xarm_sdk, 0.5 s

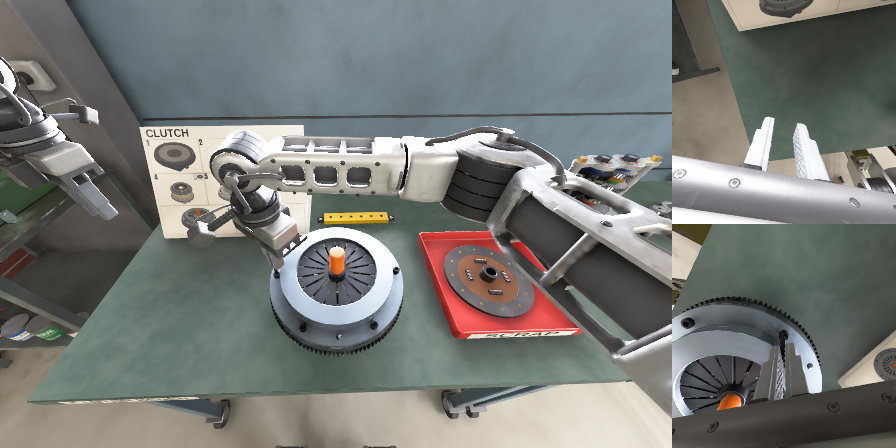R 375 116 143, 0 0 -100, 60 80 0, 5. L 420 418 233, 0 0 -100, -34 -94 1, 24. Base. Head 0 45. Camera 121 0 496, 71 0 -71, 0 -100 0
right.set_servo_cartesian([375.1, 115.9, 143.4, -179.8, 0.1, 142.8])
right.set_gripper_position(40)
left.set_servo_cartesian([420.0, 418.4, 232.7, 179.7, 0.2, -20.1])
left.set_gripper_position(183)
base.move(0.0, 0.0, 0.0)
head.move(0.1, 45.0)

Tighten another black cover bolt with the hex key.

right.set_servo_cartesian([375.9, 123.1, 143.4, -179.9, 0.1, 207.7])
right.set_gripper_position(0)
base.move(0.0, 0.1, 0.0)
